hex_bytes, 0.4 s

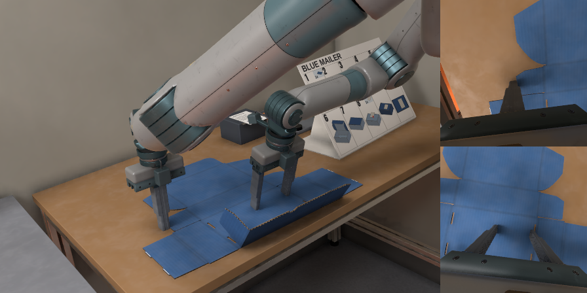R 65 605 1095, -16 96 23, 82 0 57, 90. L -201 610 1019, -1 100 -1, 82 1 57, 0. Base. Camera 1402, -4 38 92, 99 10 0

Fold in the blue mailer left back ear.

8008008008008008004BF80180E7186057FE800FFF800800800
